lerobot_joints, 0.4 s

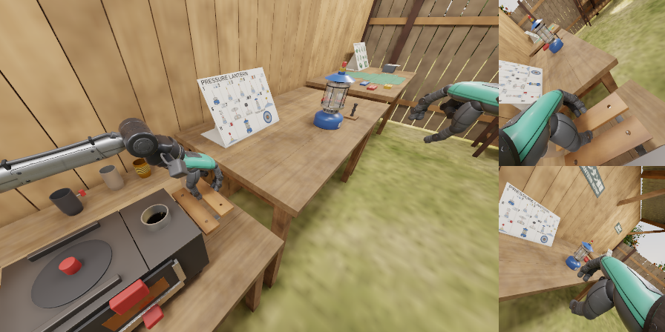R joints 123 98 -90 117 71 -47 27, 558 -416 367, 46 0 -89, 89 1 46, 46, tips 16 16 124, 24 77 126, 6 77 125, -10 40 66, -21 40 59. L joints 97 51 -83 106 82 -56 7, 558 89 183, -2 -1 -100, -66 75 1, 34, tips 15 -23 124, 24 -71 125, 6 -71 125, -10 -43 56, -22 -42 51. Torso joints 148. Base. Head -3 23. Camera 206 -5 537, 79 -5 -61, -5 -100 1
{"right_j1.pos": 123.1, "right_j2.pos": 97.7, "right_j3.pos": -89.8, "right_j4.pos": 117.3, "right_j5.pos": 71.2, "right_j6.pos": -47.3, "right_j7.pos": 26.6, "right_grip.pos": 48, "right_thumb_x.pos": 15.6, "right_thumb_y.pos": 16.0, "right_thumb_z.pos": 124.5, "right_index_x.pos": 23.7, "right_index_y.pos": 77.4, "right_index_z.pos": 125.9, "right_middle_x.pos": 6.4, "right_middle_y.pos": 77.4, "right_middle_z.pos": 125.2, "right_ring_x.pos": -9.8, "right_ring_y.pos": 40.2, "right_ring_z.pos": 66.1, "right_little_x.pos": -21.0, "right_little_y.pos": 39.5, "right_little_z.pos": 59.2, "left_j1.pos": 96.9, "left_j2.pos": 50.7, "left_j3.pos": -83.1, "left_j4.pos": 105.7, "left_j5.pos": 81.9, "left_j6.pos": -55.6, "left_j7.pos": 7.4, "left_grip.pos": 35, "left_thumb_x.pos": 15.4, "left_thumb_y.pos": -22.7, "left_thumb_z.pos": 124.3, "left_index_x.pos": 24.3, "left_index_y.pos": -71.1, "left_index_z.pos": 125.2, "left_middle_x.pos": 6.0, "left_middle_y.pos": -71.4, "left_middle_z.pos": 124.8, "left_ring_x.pos": -10.0, "left_ring_y.pos": -42.5, "left_ring_z.pos": 56.2, "left_little_x.pos": -21.7, "left_little_y.pos": -41.6, "left_little_z.pos": 51.4, "t1.pos": 147.5, "forward.pos": 0.0, "left.pos": 0.0, "turn_left.pos": 0.0, "pan.pos": -2.9, "tilt.pos": 23.0}

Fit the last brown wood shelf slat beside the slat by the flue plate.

{"right_j1.pos": 123.2, "right_j2.pos": 97.7, "right_j3.pos": -89.8, "right_j4.pos": 117.4, "right_j5.pos": 71.2, "right_j6.pos": -47.3, "right_j7.pos": 26.6, "right_grip.pos": 48, "right_thumb_x.pos": 15.5, "right_thumb_y.pos": 15.9, "right_thumb_z.pos": 124.5, "right_index_x.pos": 23.7, "right_index_y.pos": 77.9, "right_index_z.pos": 125.8, "right_middle_x.pos": 6.4, "right_middle_y.pos": 77.4, "right_middle_z.pos": 125.2, "right_ring_x.pos": -9.8, "right_ring_y.pos": 40.2, "right_ring_z.pos": 66.1, "right_little_x.pos": -20.8, "right_little_y.pos": 39.5, "right_little_z.pos": 59.2, "left_j1.pos": 96.4, "left_j2.pos": 49.8, "left_j3.pos": -83.6, "left_j4.pos": 104.8, "left_j5.pos": 81.3, "left_j6.pos": -55.8, "left_j7.pos": 7.3, "left_grip.pos": 20, "left_thumb_x.pos": 19.2, "left_thumb_y.pos": -60.5, "left_thumb_z.pos": 109.4, "left_index_x.pos": 21.9, "left_index_y.pos": -51.2, "left_index_z.pos": 119.1, "left_middle_x.pos": 5.2, "left_middle_y.pos": -52.9, "left_middle_z.pos": 117.9, "left_ring_x.pos": -10.1, "left_ring_y.pos": -42.8, "left_ring_z.pos": 55.9, "left_little_x.pos": -21.1, "left_little_y.pos": -40.8, "left_little_z.pos": 52.0, "t1.pos": 147.6, "forward.pos": 0.0, "left.pos": 0.0, "turn_left.pos": 0.0, "pan.pos": -3.0, "tilt.pos": 23.0}
